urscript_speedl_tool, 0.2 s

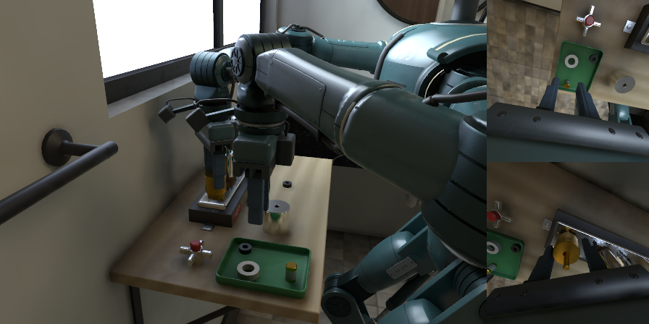R -54 305 654, 1 100 -1, -36 1 93, 48. L 25 263 456, 1 100 0, 25 0 97, 30. Base. Camera 392, 0 38 92, 100 -1 0

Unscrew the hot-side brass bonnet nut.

speedl(in_tool([0.000, 0.000, 0.000, 0.00, 0.00, 0.00]), a=5) # right
rq_move(126) # right
speedl(in_tool([0.000, 0.000, 0.000, 0.00, 0.00, 0.00]), a=5) # left
rq_move(185) # left
set_base([0.000, 0.000, 0.00])
